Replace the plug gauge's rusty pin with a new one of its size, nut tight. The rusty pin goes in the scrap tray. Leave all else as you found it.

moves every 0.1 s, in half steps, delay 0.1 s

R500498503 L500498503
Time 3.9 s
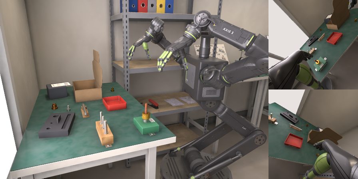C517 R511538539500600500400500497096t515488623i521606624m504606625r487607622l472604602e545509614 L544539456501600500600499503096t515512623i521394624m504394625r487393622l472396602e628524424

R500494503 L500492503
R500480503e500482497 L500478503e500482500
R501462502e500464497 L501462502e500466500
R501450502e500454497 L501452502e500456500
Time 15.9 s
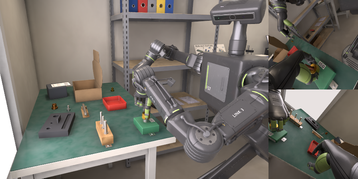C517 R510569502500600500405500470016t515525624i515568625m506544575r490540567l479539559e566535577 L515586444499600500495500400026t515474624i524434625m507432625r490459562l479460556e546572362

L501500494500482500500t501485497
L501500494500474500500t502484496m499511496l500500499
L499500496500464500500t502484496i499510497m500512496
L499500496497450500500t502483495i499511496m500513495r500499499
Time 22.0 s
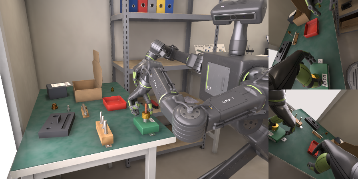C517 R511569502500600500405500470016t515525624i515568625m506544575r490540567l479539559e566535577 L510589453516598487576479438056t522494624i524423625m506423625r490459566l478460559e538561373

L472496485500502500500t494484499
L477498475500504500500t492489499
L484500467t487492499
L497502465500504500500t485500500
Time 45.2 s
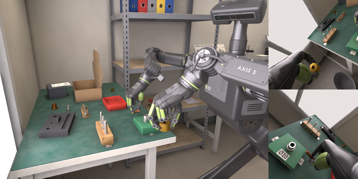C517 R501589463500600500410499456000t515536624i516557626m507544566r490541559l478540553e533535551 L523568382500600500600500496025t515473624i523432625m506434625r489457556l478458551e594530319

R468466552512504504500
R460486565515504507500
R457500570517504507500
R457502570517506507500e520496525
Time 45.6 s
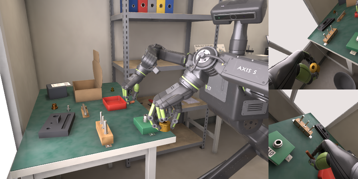C517 R495582474497600508409500459000t515536624i516557626m507544566r490541559l478540553e537531555 L523568382500600500600500496025t515473624i523432625m506434625r489457556l478458551e594530319

R458504569516506508500e520496520
R457504567516504508500
R458504569517504507500
R457502570517506507500
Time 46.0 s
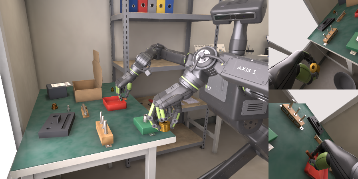C517 R484583491492597522407501462000t515536624i516557626m507544566r490541559l478540553e542532561 L523568382500600500600500496025t515473624i523432625m506434625r489457556l478458551e594530319

R458502569517506507500 Lt502471490
R460504565516504508500
R465502557513504508500
R472502547512504506500
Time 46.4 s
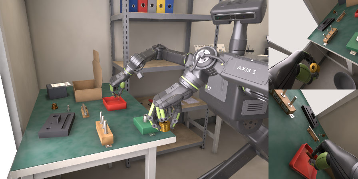C517 R476584505489594533406501466000t515536624i516557626m507544566r490541559l478540553e544533563 L523568382500600500600500496025t515473624i523432625m506433625r489457556l478458551e594530319

R485500528508502504500
hold
Lt503472490m499512495
hold
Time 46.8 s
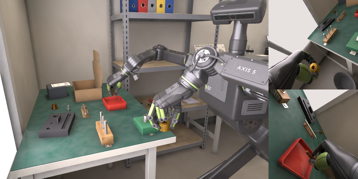C517 R472585511487591539406500467000t515536624i516557626m507544566r490541559l478540553e545533564 L523568383500600500600500496025t515473624i523432625m506433625r489457556l478458551e594530319

hold
hold
R502498499 Lt503471489m500513495
R500498497
hold
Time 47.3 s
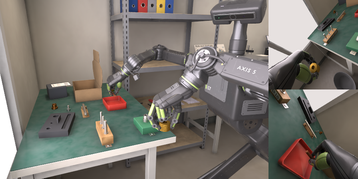C517 R472585511487591539406500467000t515536624i516557626m507544566r490541559l478540553e545533564 L523568382500600500600500496025t515473624i523432625m506434625r489457556l478458551e594530319

hold
hold
R503516500
R503536500
R504544499
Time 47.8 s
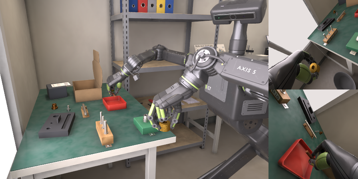C517 R472586511487591539405500467000t515536624i516557626m507544566r490541559l478540553e545534563 L523568383500600500600500496025t515473624i523432625m506433625r489457556l478458551e594530319

R504536499
R503528500
R503520500
R503518500
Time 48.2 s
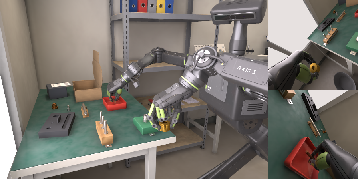C517 R472594511487591539405500467000t515536624i516557626m507544566r490541559l478540553e544537563 L523568383500600500600500496025t515473624i523432625m506433625r489457556l478458551e594530319

R503518500
hold
hold
hold
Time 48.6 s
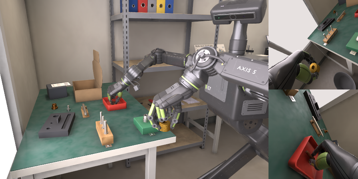C517 R473598511487591539406500467000t515536624i516556626m507544566r490541559l478540553e544539563 L523568382500600500600500496025t515473624i523432625m506433625r489457556l478458551e594530319

Rt501506498i501495498r500501499
Rt500502500i500498500r500501500
R500494500t500499500i500501500r500499500
R502488499t500497500i500503500r500499500e500492500
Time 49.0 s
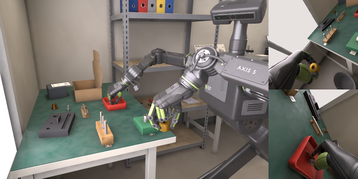C517 R473598511487591539406500467000t515536625i516557626m507544566r490542559l478540553e544539563 L523568383500600500600500496025t515473624i523432625m506433625r489457556l478458551e594530319

R503466498497498500500t500495499i499505499e504484502
R505440494493496497500t500489499i499512499m500500502r500500502l500499502e509476506
R505418489492496496500t500492500i499510500m500501504r500498503l500499504e507472503
R503406480491496494500i500506500m500500504r500500506e503466498
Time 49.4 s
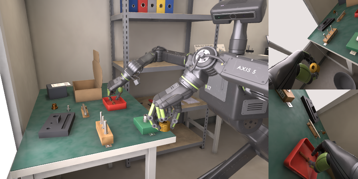C517 R473589510487593536406500466012t515528624i515565625m507544567r490541560l478540554e545535564 L523568383500600500600500496025t515473624i523432625m506433625r489457556l478458551e594530319

R500414458487494492500i500501500m500501504r500500504l500500503e491464484
R496428436484492492500m500500502r500501503
R492450417481492491500m500500502r500500502l501500502
R489470405477490489500m500500502
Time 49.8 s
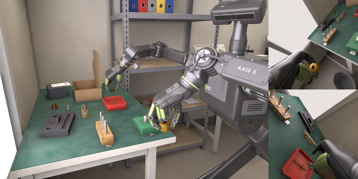C517 R472573499491596525408501461017t515525624i515569625m507544571r490540565l478539558e543528561 L523568383500600500600500496025t515473624i523432625m506433625r489457556l478458551e594530320

R488482400477490489500
R486486402480492490500m499500502l500500501
R488488400479492491500
R489490402477490489500
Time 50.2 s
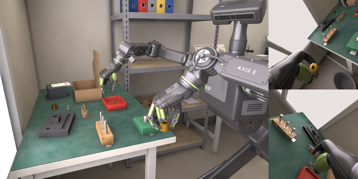C517 R469569477498600510411502455016t515525624i515569625m506544573r490540566l479539559e534527549 L523568382500600500600500496025t515473624i523432625m506433625r489457556l478458551e594530320

R488494403479490491500m500499501
R488502403480492492500
R489512405484494494500
R489522412487494495500e474512435
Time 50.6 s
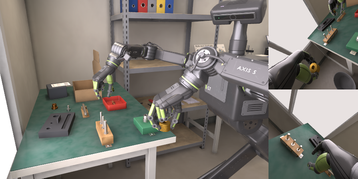C517 R466569455505600494414501448016t515525624i515569625m506543574r490540566l479539560e526529536 L523568382500600500600500496025t515473624i523432625m506433625r489457556l478458551e594530319

R492524427490496497500
R496520446493498497500
R497514472494498499500
hold
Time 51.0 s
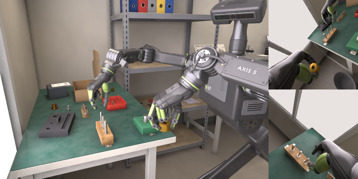C517 R464575440508599489416501446016t515525624i515569625m506543574r490540566l479539560e521531524 L523568382500600500600500496025t515473624i523432625m506433625r489457556l478458551e594530319

R502500503
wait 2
R501498502
Lt504471489i498517495
hold
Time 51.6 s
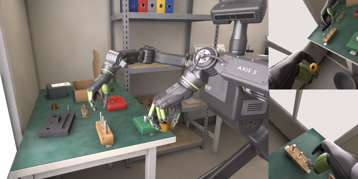C517 R464575439507599488416500446016t515525624i515569625m506543574r490540566l479539560e521532524 L523568382500600500600500496025t515473624i523432625m506433625r489457556l478458551e594530319

hold
hold
R501498504
R502498506
hold
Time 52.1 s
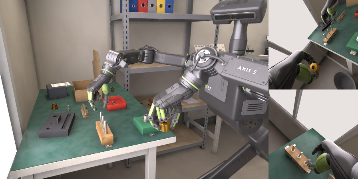C517 R464575439507599488416500445016t515525624i515569625m506543574r490540566l479539560e521532524 L523568382500600500600500496025t515473624i524432625m506434625r489457556l478458551e594530319

hold
hold
R501514502t500505500i500495500
R502532503
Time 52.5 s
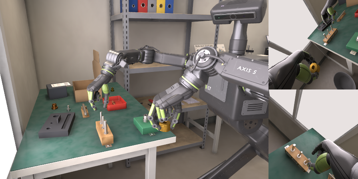C517 R464575440507599488416499446016t515525624i515569625m506543574r490540566l479539560e521532524 L523568382500600500600500496025t515473624i524432625m506434625r489457556l478458551e594530319

R504544502t500505500i500495500
R502546503502502499500t500504500i500495500
R502542503t500504500i500495500
R504534502t500504500i501495500
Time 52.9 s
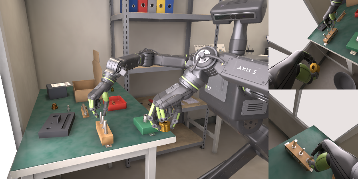C517 R464585440508599489416501446006t515531624i515562626m506543574r490540566l479539560e520536524 L523568382500600500600500496025t515473624i524432625m506434625r489457556l478458551e594530319

R504518502t500505500i501495500
Rt500505500i501495500
Rt500505500i500495500
Rt500503499i500497499
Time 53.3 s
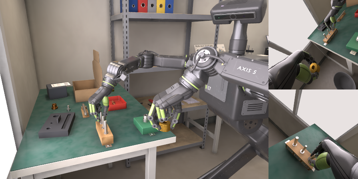C517 R464589440508599489416501446000t515535625i516558626m506543574r490540566l479539560e520539524 L523568382500600500600500496025t515473624i524432625m506434625r489457556l478458551e594530319

Rt500507497i501493497m500500497r500501498l500500498
Ri501492497r500500497l501500497
Rt500509497i501491497m500500497r500500497
Rt501509498m500500497r500500497l501501497
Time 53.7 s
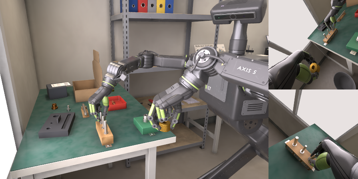C517 R464589440508599489416501446000t515536624i516556626m506543571r490540563l479539557e520539524 L523568382500600500600500496025t515473624i524432625m506434625r489457556l478458551e594530319

Rm500500497r500500497
Rm500500497r500500497l500500498
R502496503m500500497r500500497l500500498
R502486503
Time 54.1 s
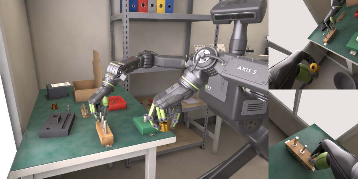C517 R464589440508599489416501446000t515536625i516556626m506544568r490540560l479540554e520539524 L523568382500600500600500496025t515473624i524432625m506434625r489457556l478458551e594530319

R501474502m500500497r500501498l500501498
R501460502
R502448503
R507430503m500501499r499501499
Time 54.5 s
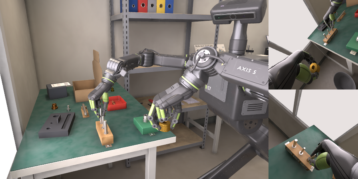C517 R464583440508599489416501446000t515536625i516556626m506544565r491541558l479541553e520537524 L523568382500600500600500496025t515473624i524432625m506434625r489457556l478458551e594530319

R517424503
R549440507
R580464509
R597486512
